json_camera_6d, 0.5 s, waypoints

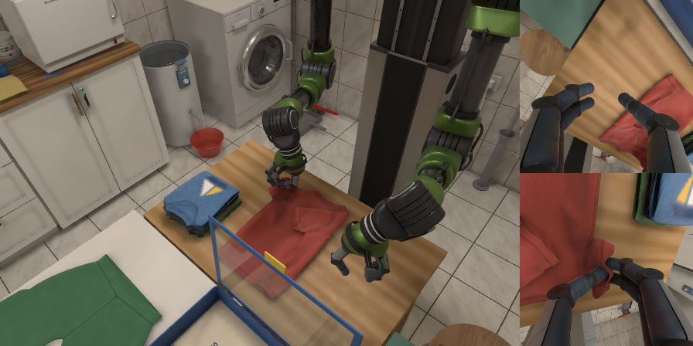R 55 31 1140, -25 55 80, -81 -56 14, 0, tips 0 -6 142, 12 7 144, -12 7 145. L 214 215 832, 5 71 70, -99 -6 14, 33, tips 0 26 146, 12 -25 146, -12 -24 146. Base. Camera 909, -5 -71 -70
{"right": {"position": [0.055, 0.031, 1.140], "rotation": [-0.527, 0.614, -0.588, -0.814, -0.564, 0.139], "gripper": 0.000, "thumb": [0.000, -0.006, 0.142], "index": [0.012, 0.007, 0.144], "middle": [-0.012, 0.007, 0.145]}, "left": {"position": [0.214, 0.215, 0.832], "rotation": [-0.142, 0.701, -0.699, -0.988, -0.062, 0.139], "gripper": 0.033, "thumb": [0.000, 0.026, 0.146], "index": [0.012, -0.025, 0.146], "middle": [-0.012, -0.024, 0.146]}, "base": [0.000, 0.000, 0.000]}

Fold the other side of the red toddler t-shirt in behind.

{"right": {"position": [0.091, 0.043, 1.109], "rotation": [-0.669, 0.545, -0.506, -0.663, -0.745, 0.075], "gripper": 0.000, "thumb": [0.000, 0.016, 0.129], "index": [0.012, -0.012, 0.134], "middle": [-0.012, -0.012, 0.135]}, "left": {"position": [0.214, 0.215, 0.832], "rotation": [-0.142, 0.701, -0.699, -0.988, -0.062, 0.139], "gripper": 0.034, "thumb": [0.000, 0.025, 0.145], "index": [0.012, -0.025, 0.146], "middle": [-0.012, -0.025, 0.146]}, "base": [0.000, 0.000, 0.000]}
